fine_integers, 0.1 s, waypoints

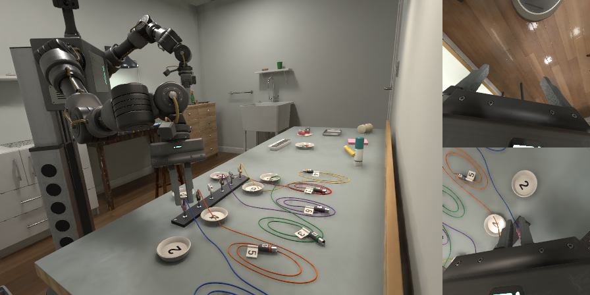R 451 -770 880, 3 -34 -94, -100 -9 0, 14. L 519 -95 1051, 0 0 -100, 0 100 0, 110. Camera 450 -1241 1097, 18 96 -24, 98 -20 -6
45103,-76972,88019,21272,-19485,3735,1441,51899,-9519,105104,-4,-31411,-10,11000

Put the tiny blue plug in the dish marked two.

45082,-76986,88035,21275,-19476,3744,41,51883,-9507,105106,4,-31411,-10,11000
